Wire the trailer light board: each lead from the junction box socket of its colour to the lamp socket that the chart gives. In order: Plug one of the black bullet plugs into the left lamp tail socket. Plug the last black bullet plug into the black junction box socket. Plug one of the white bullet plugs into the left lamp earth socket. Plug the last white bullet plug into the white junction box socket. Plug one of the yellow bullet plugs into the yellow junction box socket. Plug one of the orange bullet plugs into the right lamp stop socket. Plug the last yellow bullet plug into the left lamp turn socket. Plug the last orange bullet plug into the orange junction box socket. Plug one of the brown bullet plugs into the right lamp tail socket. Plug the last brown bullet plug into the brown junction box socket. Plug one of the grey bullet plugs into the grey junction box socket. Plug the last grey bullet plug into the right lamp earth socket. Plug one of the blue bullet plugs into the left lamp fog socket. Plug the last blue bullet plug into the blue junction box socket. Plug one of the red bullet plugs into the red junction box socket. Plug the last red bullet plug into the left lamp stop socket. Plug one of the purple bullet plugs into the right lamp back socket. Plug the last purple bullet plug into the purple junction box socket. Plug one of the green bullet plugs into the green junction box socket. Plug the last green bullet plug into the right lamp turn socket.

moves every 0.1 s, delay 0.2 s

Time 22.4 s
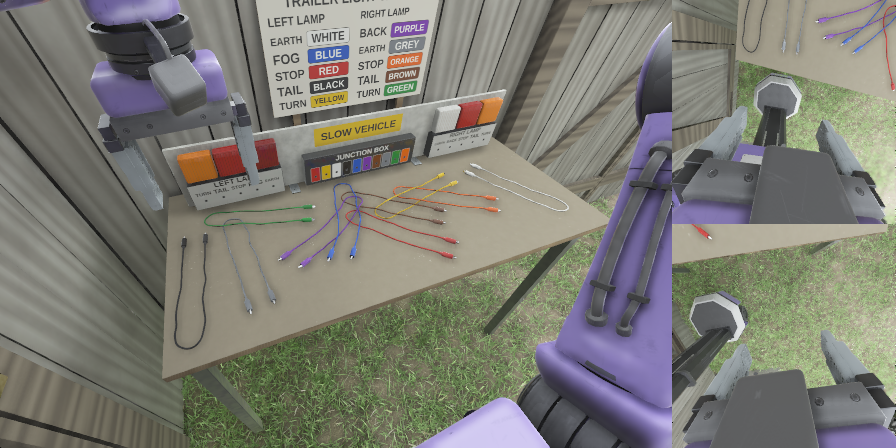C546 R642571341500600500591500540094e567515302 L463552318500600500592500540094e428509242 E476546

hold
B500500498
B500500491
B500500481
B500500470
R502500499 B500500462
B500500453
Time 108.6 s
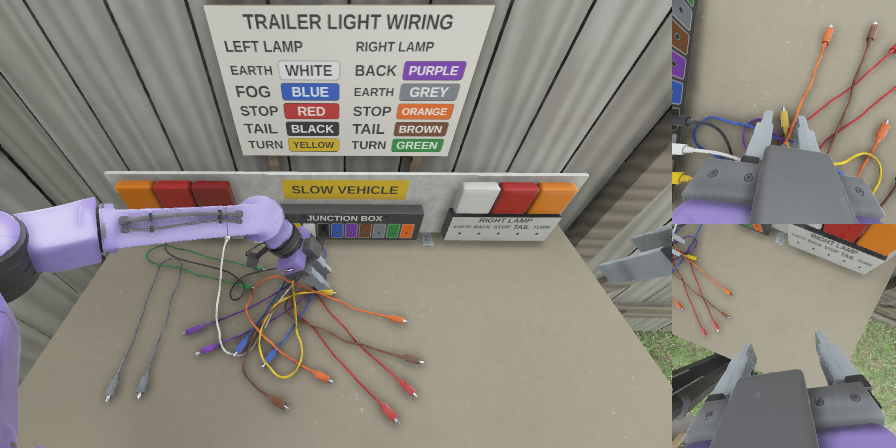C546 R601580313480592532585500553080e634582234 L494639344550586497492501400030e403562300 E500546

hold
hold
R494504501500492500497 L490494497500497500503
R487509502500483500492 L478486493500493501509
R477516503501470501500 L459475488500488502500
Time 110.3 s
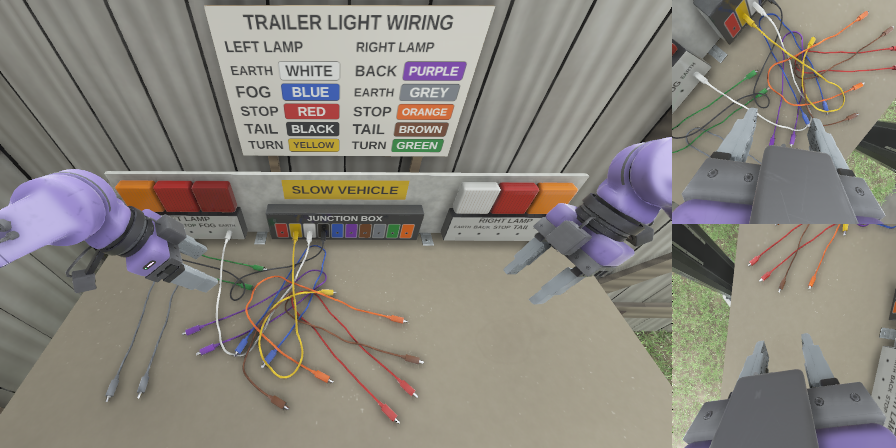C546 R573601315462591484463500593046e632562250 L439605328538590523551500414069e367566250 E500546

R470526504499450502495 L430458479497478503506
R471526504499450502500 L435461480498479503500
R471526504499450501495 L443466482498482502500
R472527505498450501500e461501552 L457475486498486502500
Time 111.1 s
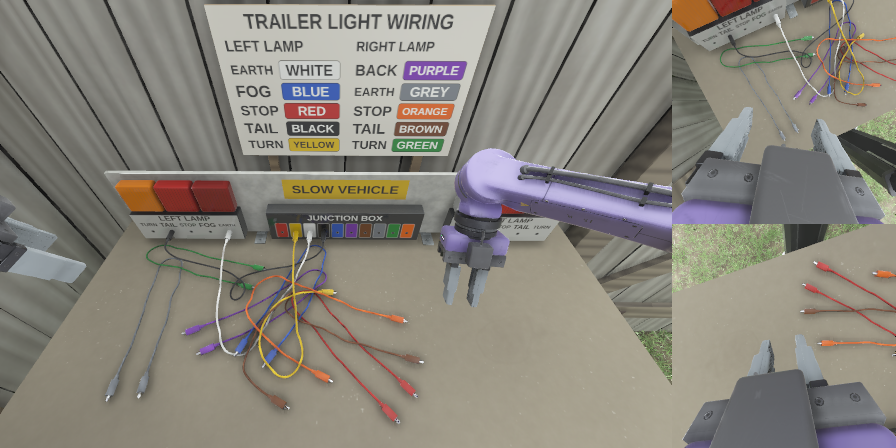C546 R554618318498589454400501505031e612552284 L402582316523592532582500443080e366584237 E500546

R472526509499450500500e458517532
R472526510499450499500e458521529 L500500500
R471527511499450499500e460524525
R471526512499451499500e462524521
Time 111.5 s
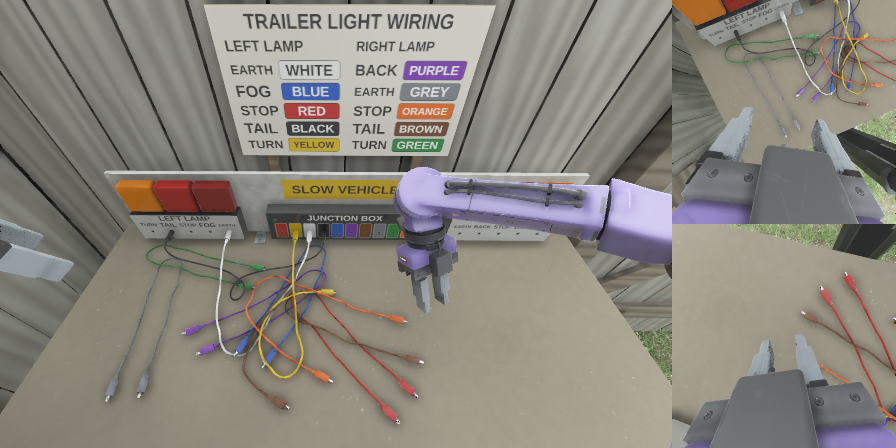C546 R545627321524588459413500450031e598555297 L400581315521593531583499445080e366583237 E500546

R472524512500454499500e466525517
R478519510500463499500
R484514507500473499500
R492508504500485500500
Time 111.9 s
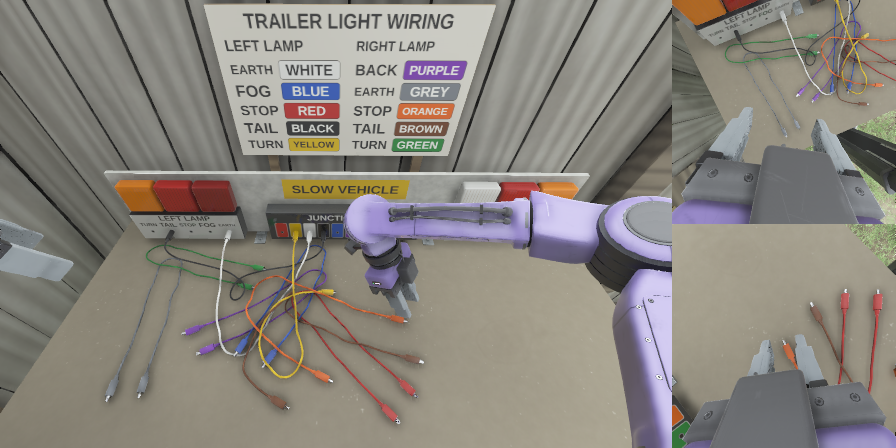C546 R536635325544587476452500412031e585563304 L400581315521593531583500445080e366583237 E500546

hold
hold
hold
hold
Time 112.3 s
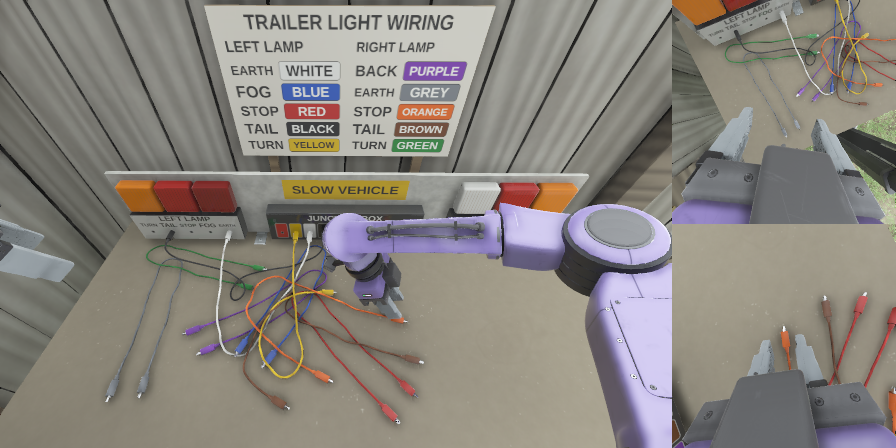C546 R532639327549586487475500403031e580567306 L400581315521593531583500445080e366583237 E500546

R501506500
R502513499
R504523499500501500500
R505529498
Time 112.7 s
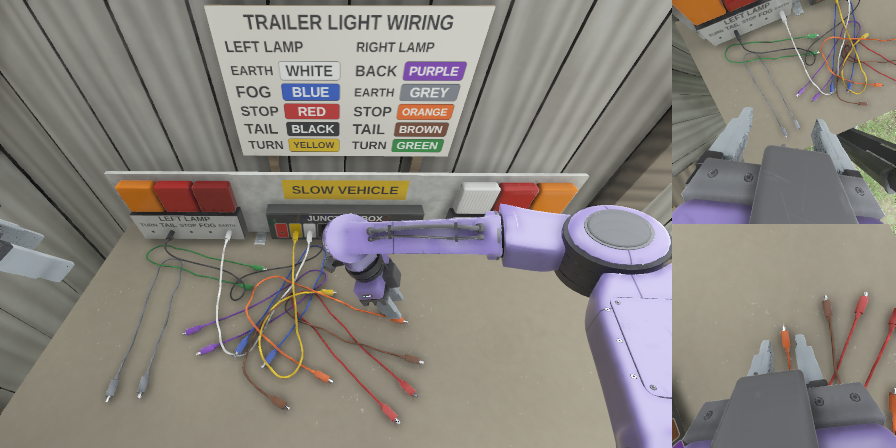C546 R532640327548587487475500403031e581567306 L400581315521593531583500445080e366583237 E500546

R505529498
R504523498501501500500
R502514499
R501507500500501500469
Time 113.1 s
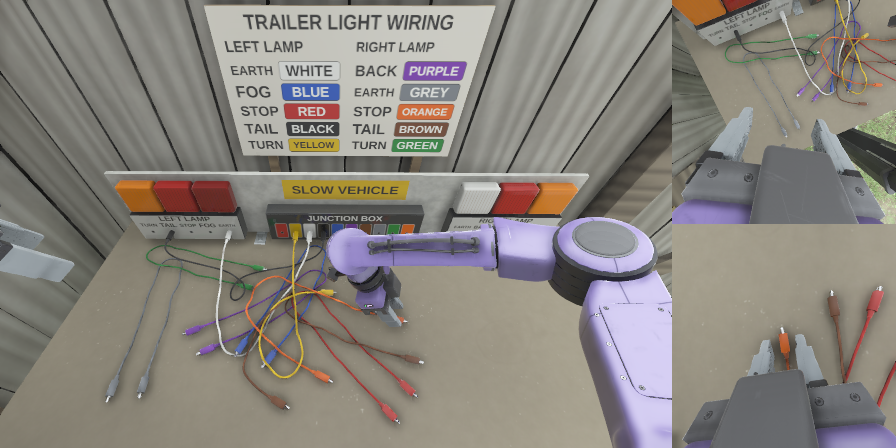C546 R533649326548586487474500403031e581573306 L400581315521593531583500445080e366583237 E500546

R500502500500500500500
hold
hold
R500499500e503504499
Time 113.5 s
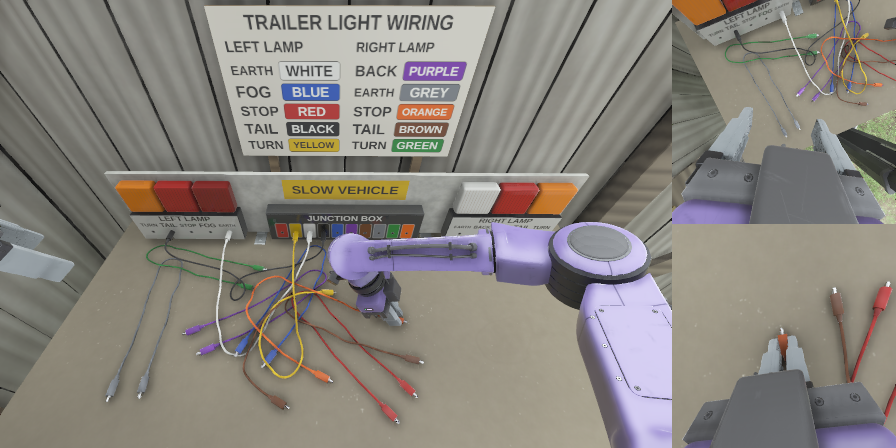C546 R533651326548586487473500404012e581575307 L400581316521593531583500445080e366583237 E500546

R500491500e504497499
R501480500500501500500
R504468501500507500500
R508462502500515500500
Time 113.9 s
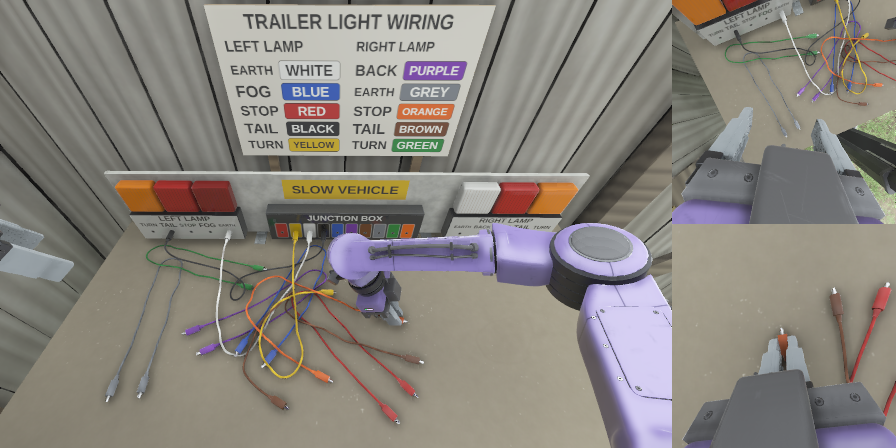C546 R533650326548587487474500404012e581575306 L400581315521593531583499445080e366583237 E500546

R515465503500528500500
R521470505500538500500e516475492
R525476506500546500500e520479490
R525479507500549500500e523483488
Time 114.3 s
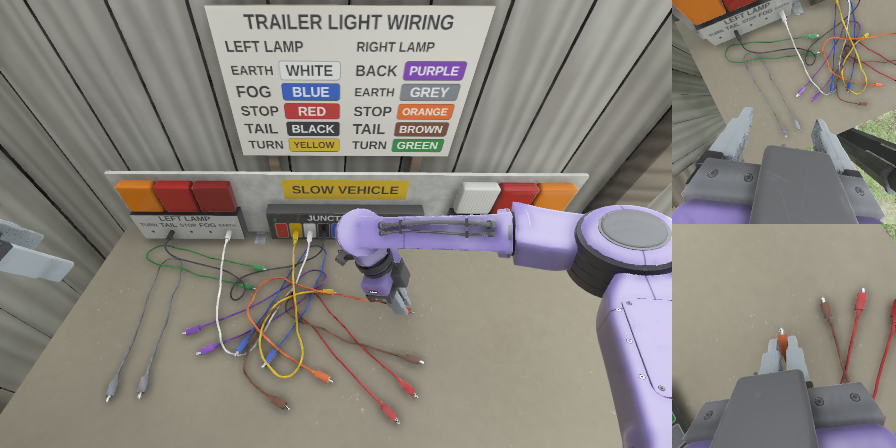C546 R536639327545587479456501410012e584566305 L400581316521593531583499445080e367583237 E500546

R525480507500551500500e526485486
R525480507500551500500
R524479507500551500500
R524480507500551500500
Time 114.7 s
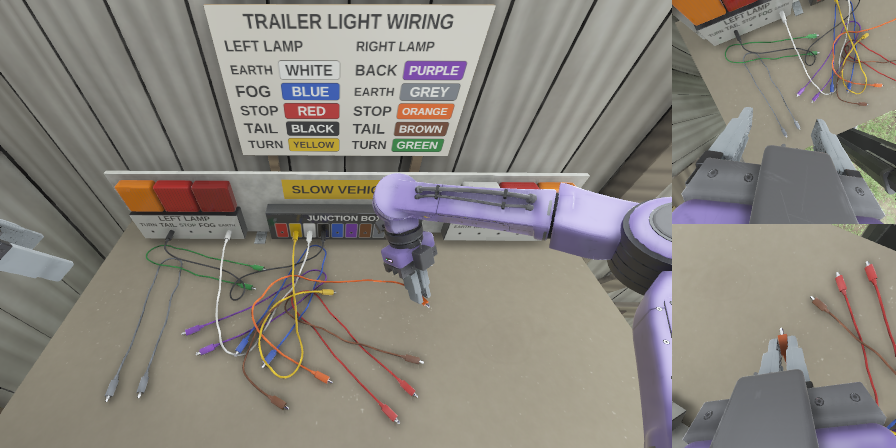C546 R544632329527587458415501447012e591560302 L400581315521593531583499445080e366583237 E500546

R524481508500551501500
R524483509500551501500
R524486512500551501500e533498474
R524490515499551500500e531502474
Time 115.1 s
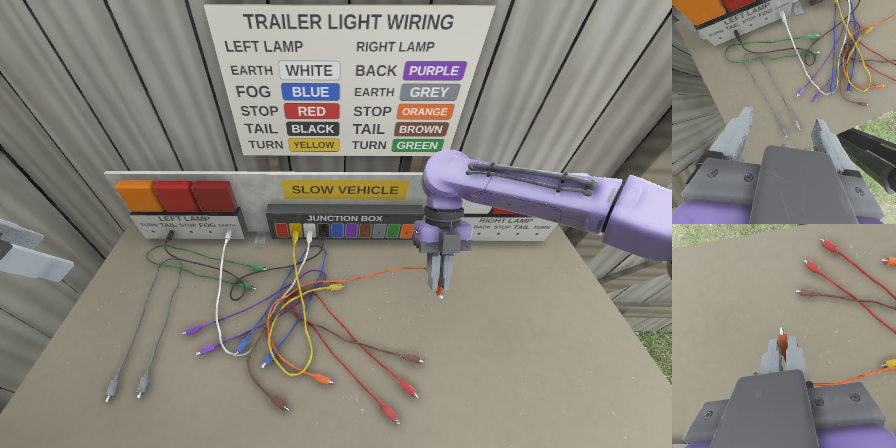C546 R552625331499587451400500501012e601556295 L400581315521593531583499445080e366583237 E500546

R524494518499551500500
R525498520500551500500
R526503520500551500500
R527506520500551500500
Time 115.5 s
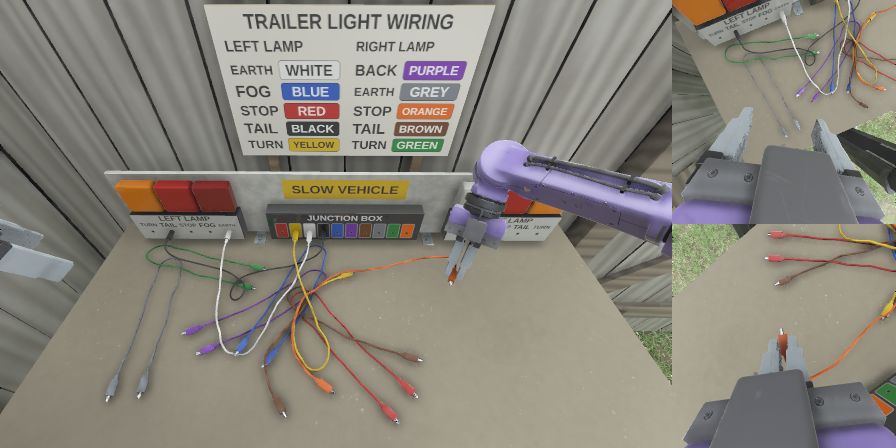C546 R560622336472587459417500556012e611555287 L400581315521593531583499445080e366583237 E500546

R527508519500551500500
R528509519501551500500
R529510519501551500500e524511465
R529510519501551500500e522512465
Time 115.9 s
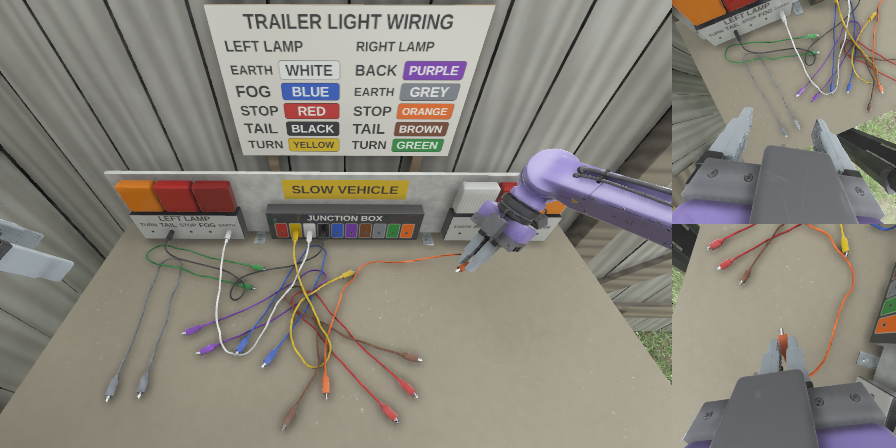C546 R568624342454587480461500592012e619557277 L400581315521593531583499445080e366583237 E500546

R530510519500551500500e519512466
R531510519500551500500
R532510519500551500500
R533510518501551500500
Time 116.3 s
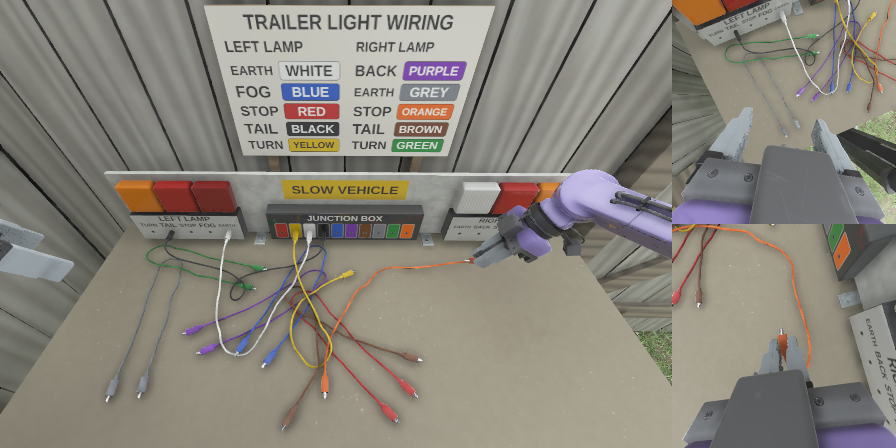C546 R578627349451587509518500598012e627560266 L400581315521593531583500445080e366583237 E500546

R534510517501551500500
R535509517501552500500
R535509516500552500500
R535510516500551500500e501498496
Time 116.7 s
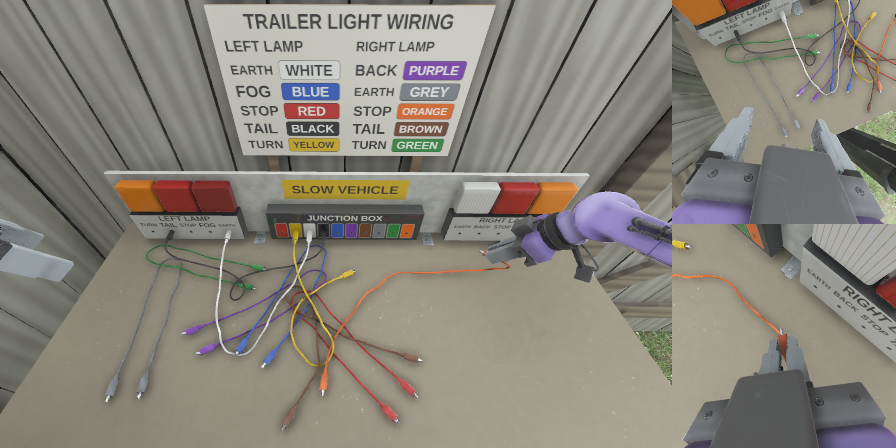C546 R589631354464587534569500573012e630563258 L400581315521593531583499445080e366583237 E500546

R533511517500547500500e498495505
R530512518501542500500
R524514521501533500500
R517515523501524500500
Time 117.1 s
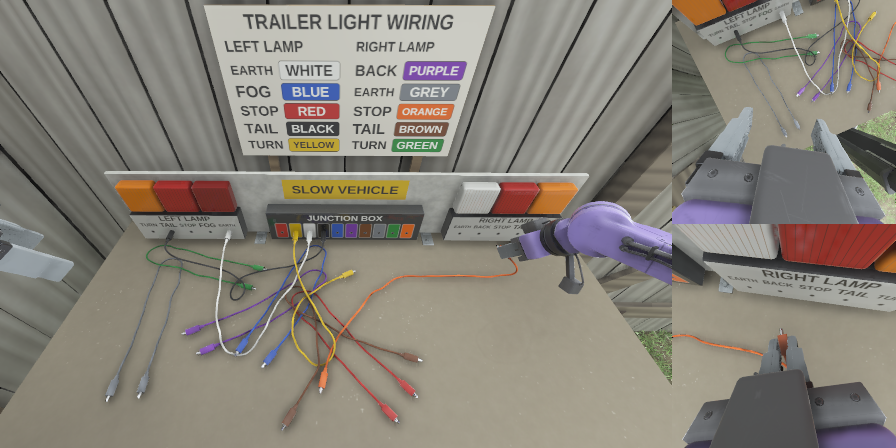C546 R600634360487587548597500526012e631563256 L400581315521593531583500445080e366583237 E500546

R510514522
R504511518500506500500 L500500500
R501507511
hold
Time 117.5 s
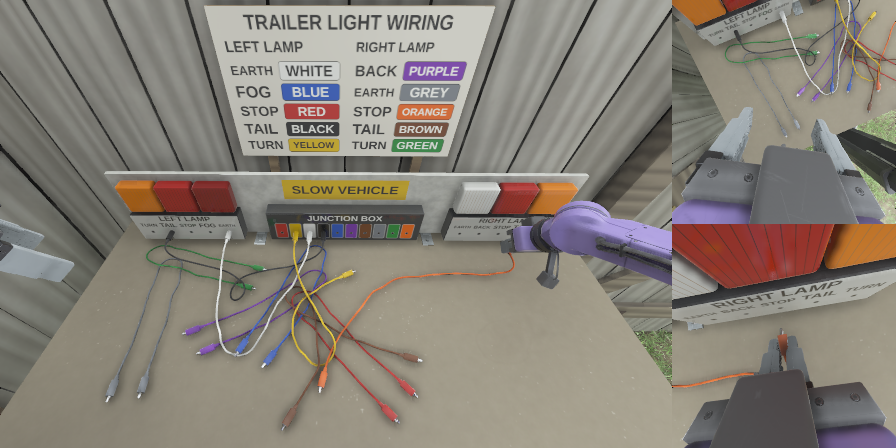C546 R606639367500586550600500500012e627559264 L400581315521593531583500445080e366583237 E500546

hold
hold
hold
hold
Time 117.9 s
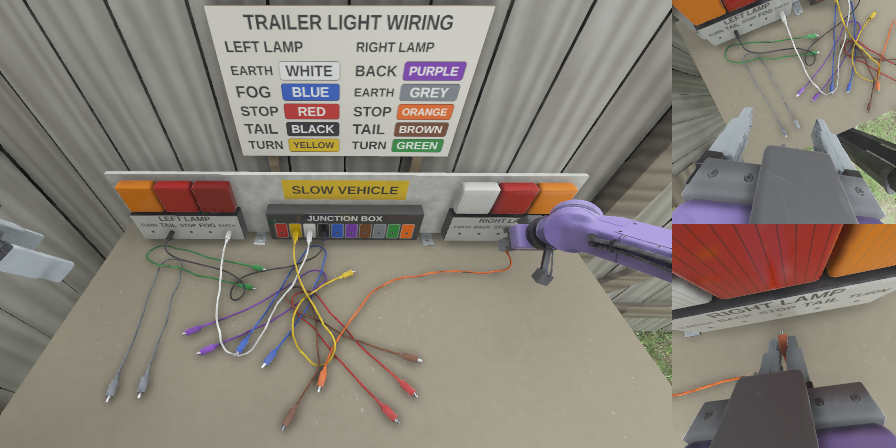C546 R606640369501586550600500499012e626558267 L400581315521593531583500445080e366583237 E500546

hold
hold
hold
hold
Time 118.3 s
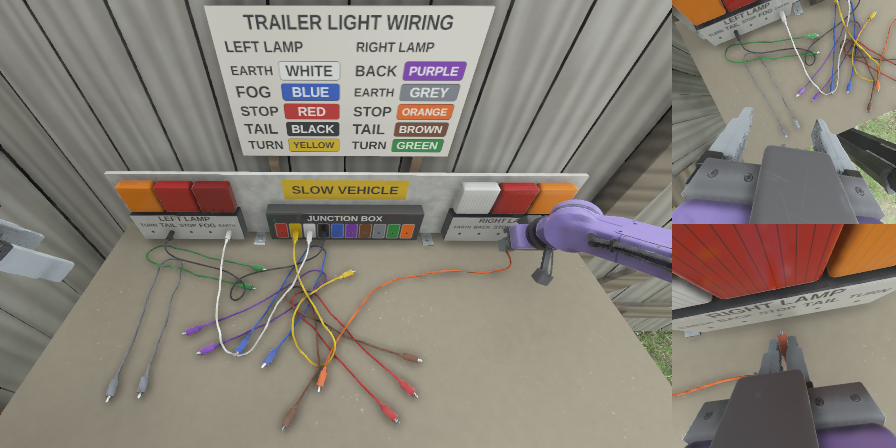C546 R606640369501586550600500499012e626558267 L400581315521593531583500445080e366583237 E500546

hold
hold
hold
R501500505
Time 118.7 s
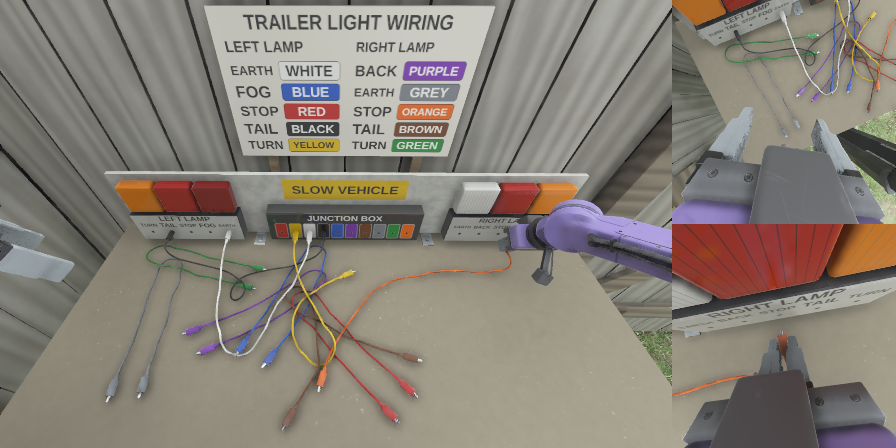C546 R606640369501586550600500499012e626558267 L400581315521593531583500445080e366583237 E500546

R501500509
R501500513501500500500
R501500514
R501500515
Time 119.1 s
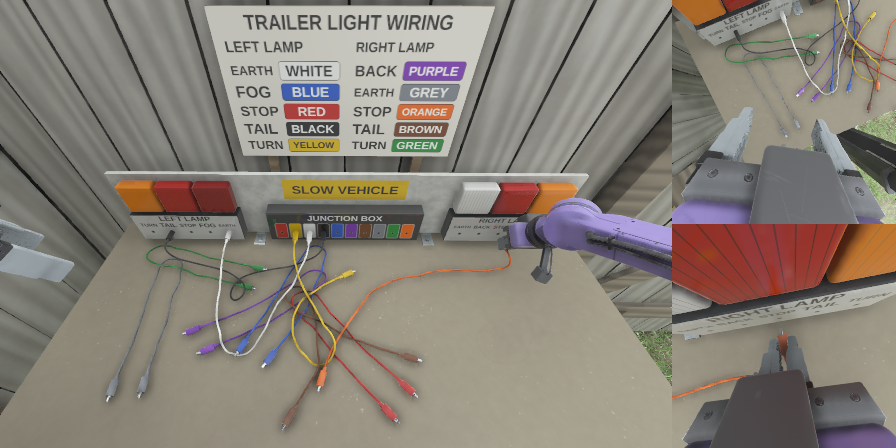C546 R606640370500587550600500499012e625558268 L400581315521593531583500445080e366583237 E500546

R501500516502501500500
R500500518503500500500
R501500520504500500500
R501500520
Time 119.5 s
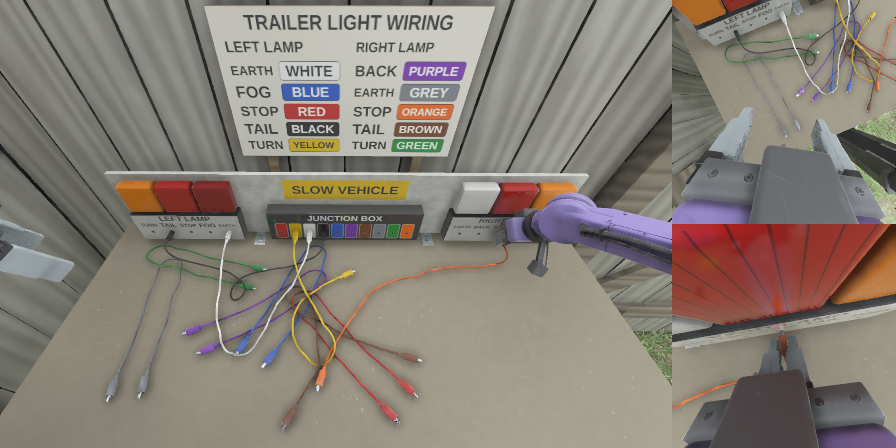C546 R606641375501586551600500499012e623557273 L400581316521593531583500445080e366583237 E500546

R501500516
R501500508502501500500
R501499501500501500500 L500501504
R501499500
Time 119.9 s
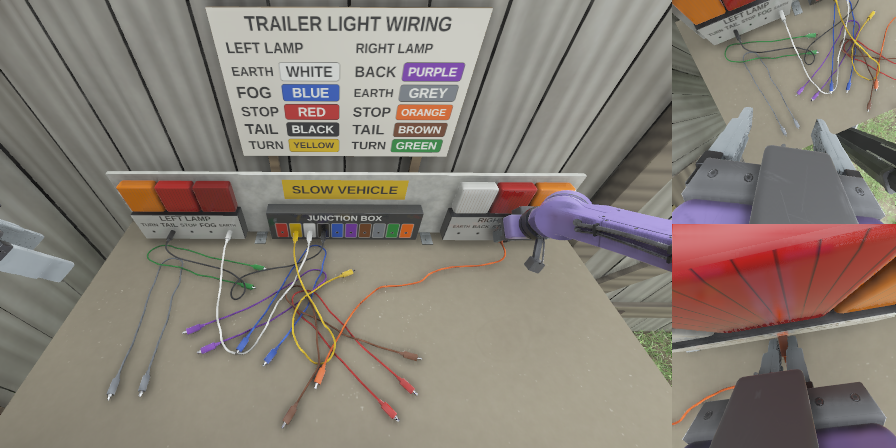C546 R606641378500586551600500499012e621558276 L400581316521592532583500445080e367583239 E500546

hold
R501499500 L500500501
hold
hold
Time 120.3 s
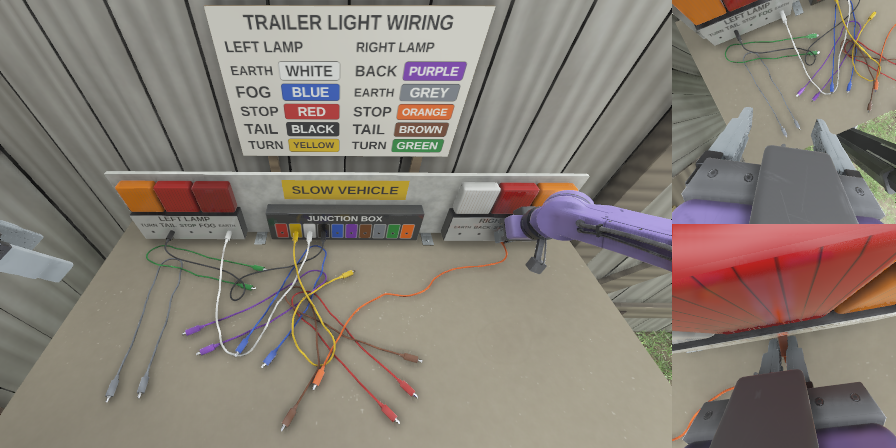C546 R606640376501586550600500499012e622557274 L399581315521593531583500445080e366583237 E500546

hold
R500499501501500500512
hold
hold
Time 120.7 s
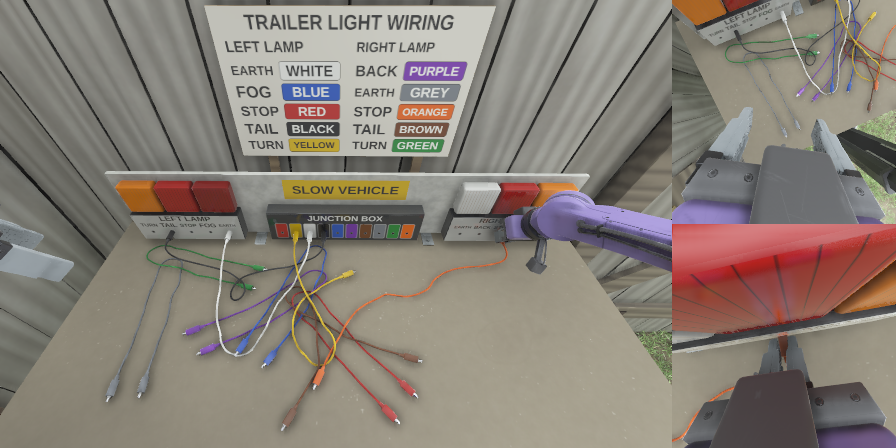C546 R606640376500586551600500499017e622557274 L400581315521593531583500445080e366583237 E500546

hold
R500496497 L506503502501501500496
R500489493e506500490 L515509505501502500500
R500477484499499500503e512500478 L531517511501504500493
R499464473499497500500 L547525517501506499500
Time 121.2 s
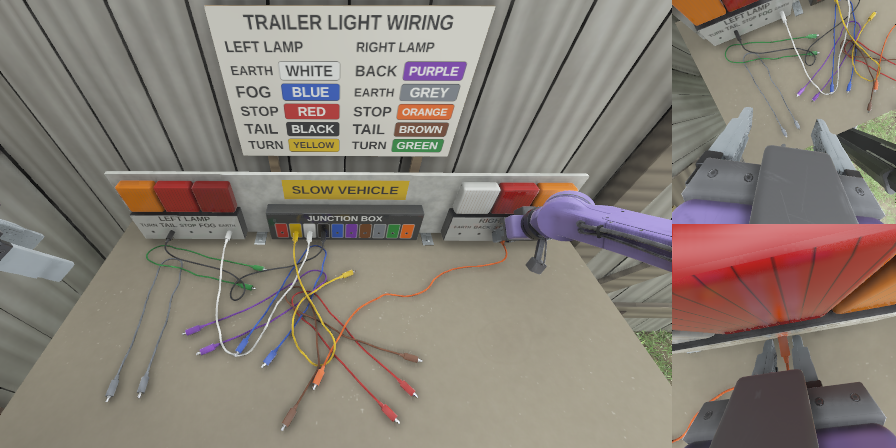C546 R606640376501586551600500499024e622557273 L400581316521593531583500444076e366583237 E500546

R498452460498493500511 L559532522502508499492
R496446448497488500500 L565535524502509498500
R495443440495484499511 L568537525503510498493
R493442435495481499500 L568537525503510498500
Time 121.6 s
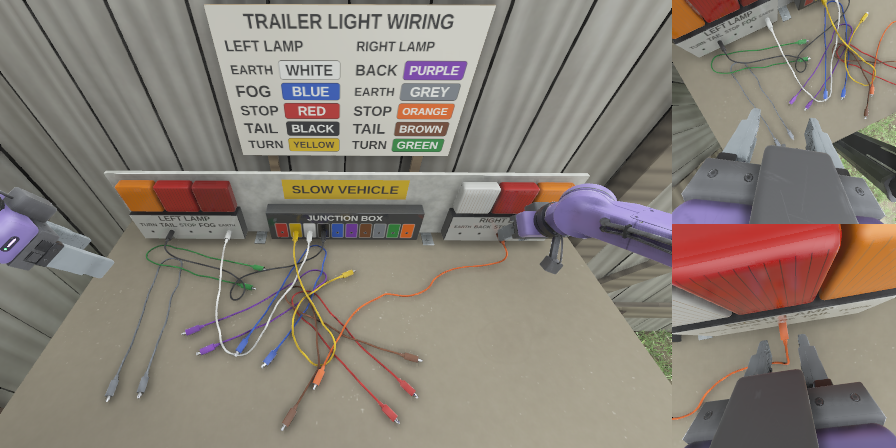C546 R606630368499586551600500501038e627557263 L412588320523592531580500440061e366580240 E500546

R492442434494480499511 L568538525503510498493
R493442434494479499500e505551463 L568537525503510497500e514451543
R494442433494480499510e500539473 L568537525503510497492e521454551
R496442432494480498500e499523477 L569537525503510497500e528460558
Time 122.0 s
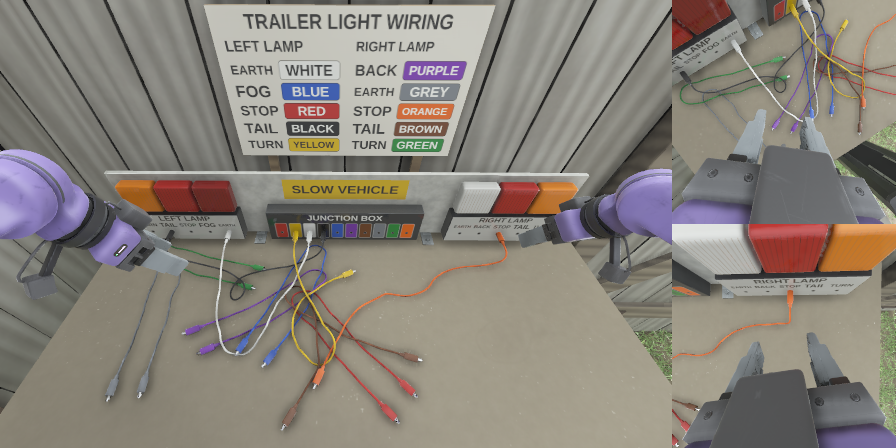C546 R604611349491588546598500519060e634571244 L434600329528591530573500432047e367566249 E500546

R497444435495481498511 L569537525503510497493e535467562
R497449440495482497500 L570537525502510497500e541476564
R498459452496485498500 L569537525502510497500e545486563
R498470465497489498500 L569537526502510497500e549495562
